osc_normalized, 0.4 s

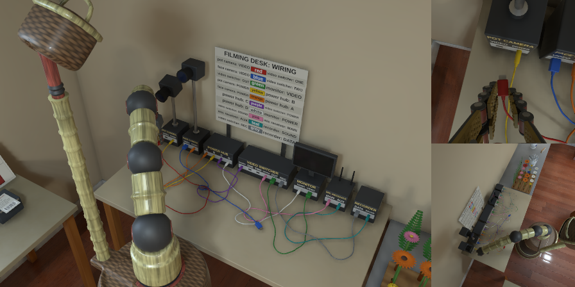R 665 495 959, 24 6 -97, 27 -96 0, 19. Base. Camera -595 -626 2271, 66 41 -63, 52 -85 -1

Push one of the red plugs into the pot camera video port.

[0.302, 0.171, -0.182, -0.006, 0.023, -0.354, 1.00, 0.000, 0.000, 0.000]
